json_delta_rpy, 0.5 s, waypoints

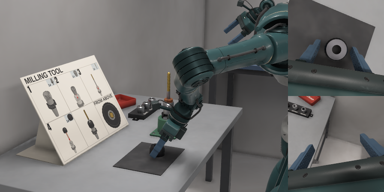R 334 -478 293, 74 3 -67, 34 -88 34, 110. L 418 235 21, 50 6 -86, 10 -100 -1, 72. Base. Camera -41 1545 599, 35 -90 -28, -93 -36 0

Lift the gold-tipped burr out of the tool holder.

{"right": {"position": {"x": 0.1, "y": 0.0, "z": 0.0}}, "left": {"position": {"x": -2.7, "y": -18.0, "z": 54.9}, "rotation": {"roll": 0.1, "pitch": -1.6, "yaw": -3.0}, "grip": 0.36}}
